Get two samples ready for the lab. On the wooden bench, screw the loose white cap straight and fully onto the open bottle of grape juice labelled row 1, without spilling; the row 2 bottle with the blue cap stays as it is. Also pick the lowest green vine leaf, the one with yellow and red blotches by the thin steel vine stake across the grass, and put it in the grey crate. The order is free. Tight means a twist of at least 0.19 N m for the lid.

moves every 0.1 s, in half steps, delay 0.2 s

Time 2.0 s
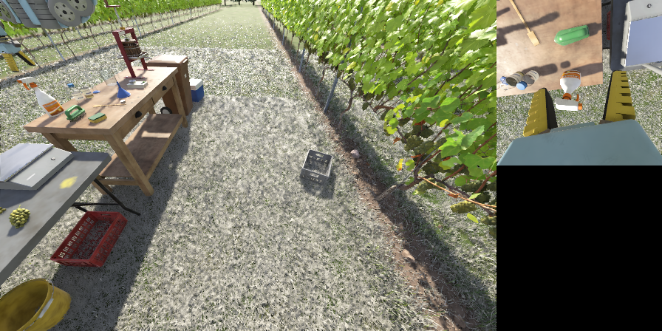C545 R159584536497600502508503400092e212510511

hold
R504506511503488499500
R505514530506466496500
R509524549512446495500
R512528562514430494500
R514532565515422492500
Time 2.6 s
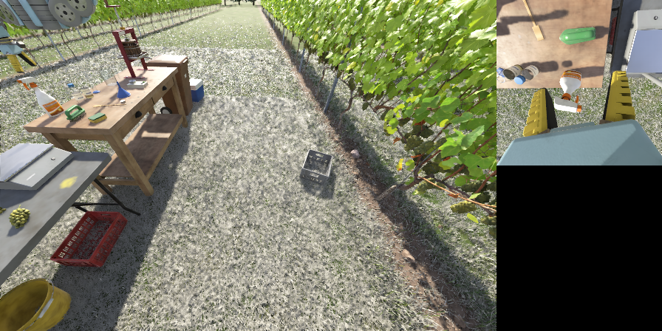C545 R160586541499600505526506404092e212512513

R515536568515418492500
R515538564515418492500
R520540562515418488500e523552525
R522542558513418484500e522544527
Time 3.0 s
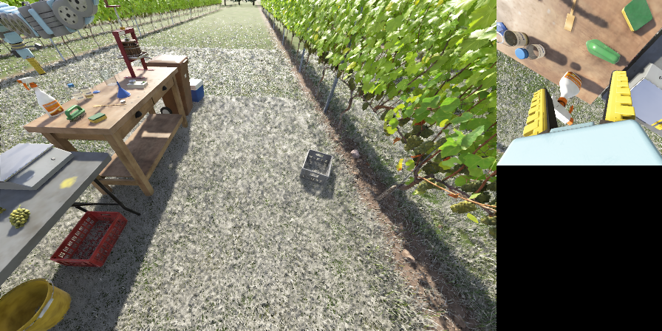C545 R163593555498599516576512437092e215523519

R520540553511420483500
R526544551511420483500
R530548547512418481500
R531548545510418480500
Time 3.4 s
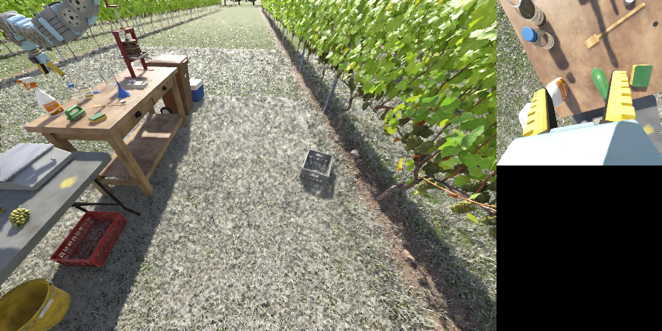C545 R168602568498597524600504494092e219535526

R530550542508420479500
R532552539506420479500
R534550535506418479500
R537550534506420479500
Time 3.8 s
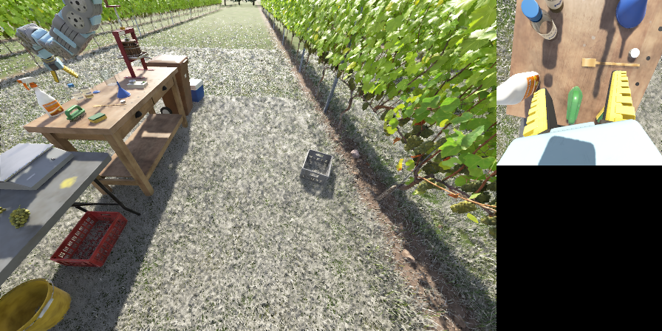C545 R175614577497596529583487554092e228550535

R537552530506420479500
R538552526506418479500
R542550523504418479500
R545550522504420479500
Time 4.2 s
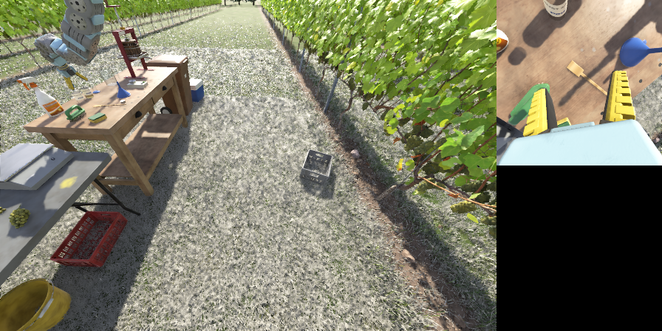C545 R183625585494595531533473590092e238562542

R545548522505420480500
R542546519505418480500
R546546519505418480500
R546540519506418483500
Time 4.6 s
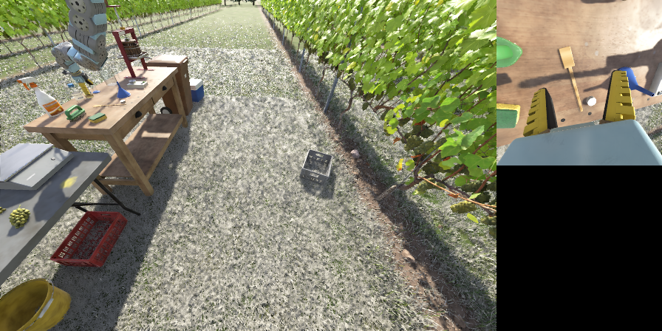C545 R193636589491595529469469590092e250571548

R549540518507418486500
R549536518509418487500
R551530523511418487500
R554526527511424487500
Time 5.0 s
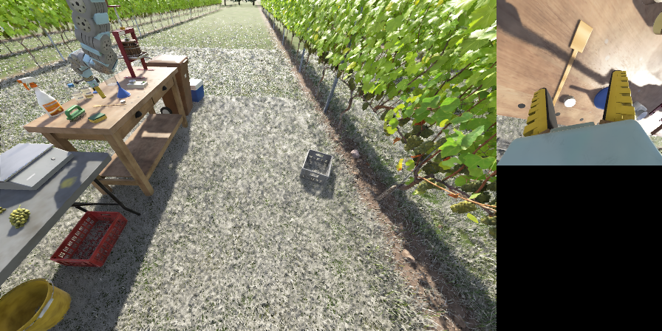C545 R203645594486595527419473551092e263578554

R549522527512430490500
R543516522511440492500
R535510520510456494500
R517506511505472498500
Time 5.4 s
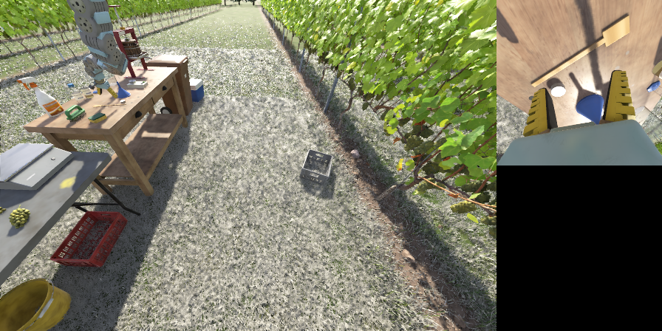C545 R214651599479594525402479497092e278582560

R507504504
hold
hold
R502500501501500498493
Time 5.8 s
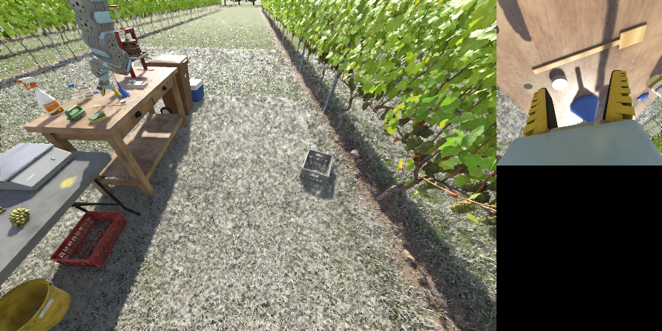C545 R218652601477594525404481479092e285583562

R507506508496500494500
R512514515489500490481
R517520524483500485500
R522524527480502481485
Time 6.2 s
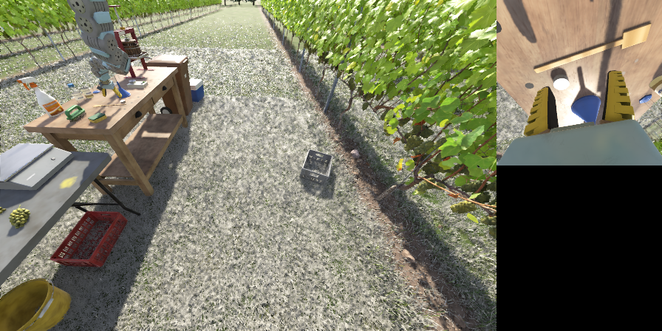C545 R219653602479595523403484479082e284583562

R520520523480502481500
R521520520484500483500
R519520516485500486495e438476516
R518526513487500487500e444480519
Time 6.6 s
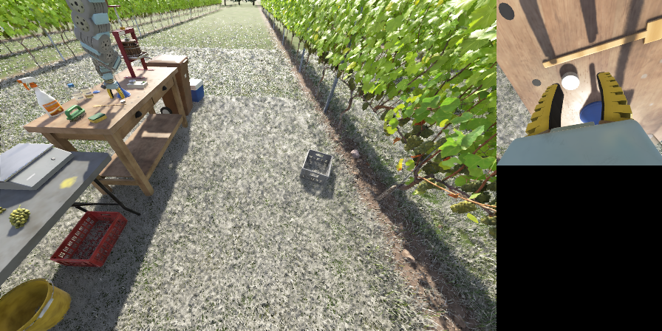C545 R224658608492599508402493482061e273579566

R512530513492500489500e446480518
R506532505496500494500
R501528503
R502518501
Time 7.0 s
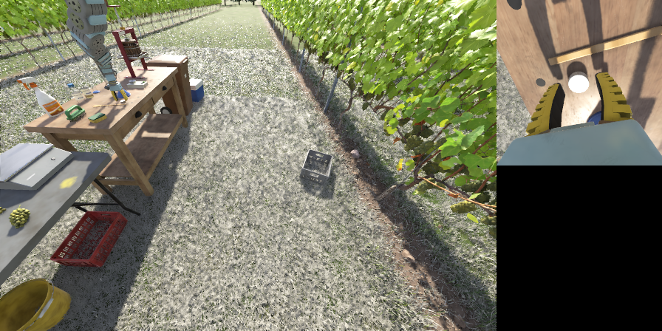C545 R227664611500600500402500482057e260574570

R499506502
hold
hold
R498500499500500500460
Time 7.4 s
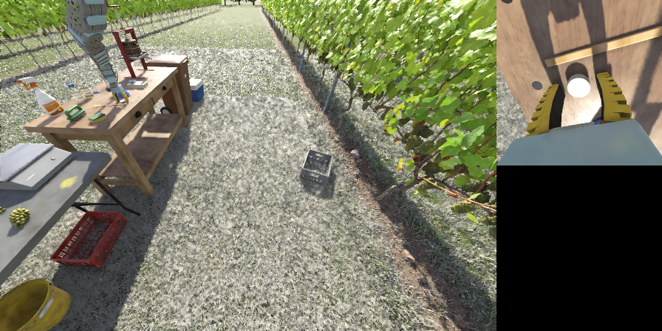C545 R227668611500600500402500482057e255572572

R498500499500500500460
R500500500500500500460
R501500498500500500460
R501502498500500500490
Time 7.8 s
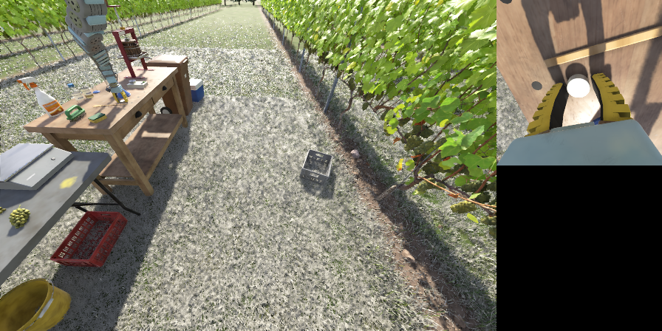C545 R227668611500600500402500482035e255572572

R501502498500500500490
R502502501500500500490
R502502501500500500490
hold
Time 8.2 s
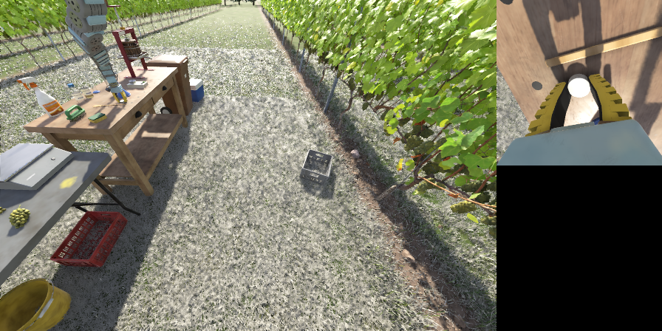C545 R227667611500600500402500482032e256573571

hold
hold
hold
R503478499
R499448502502502501500
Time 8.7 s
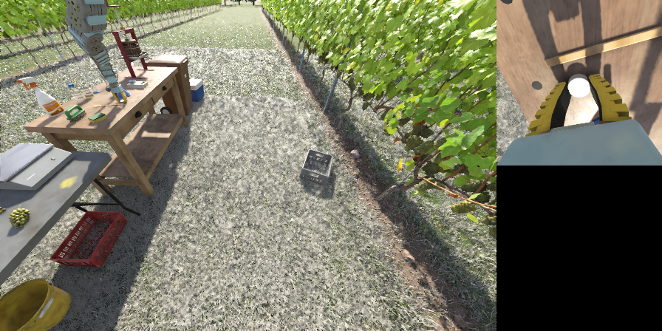C545 R227667611500600500402500482032e256573572

R490424511503508504500
R481410520504514504500e525470504
R474404525507522508500e515458505
R468404529508528511500
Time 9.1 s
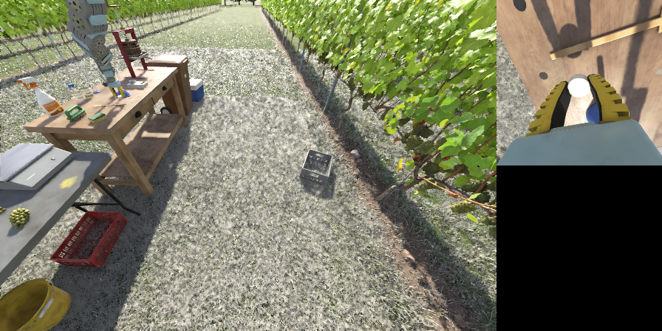C545 R226655612498600502401499486032e262573570

R462406535509536513500
R456408538510544516500
R460422540508554520500e489458504
R462438539507558521500e491472504
